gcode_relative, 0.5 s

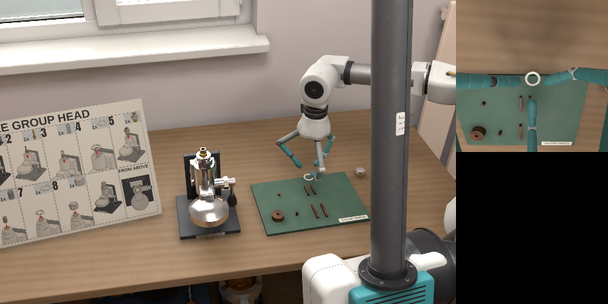R 620 -122 19, 0 0 -100, -57 -82 0, 38, tips 0 -25 167, 22 13 167, -22 13 167. Base. Camera -351 365 928, 76 -20 -61, -27 -96 -2

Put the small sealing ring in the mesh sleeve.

G91 G1 X1.2 Y0.4 Z-24.5 A0.0 B0.0 C0.0 S38.4
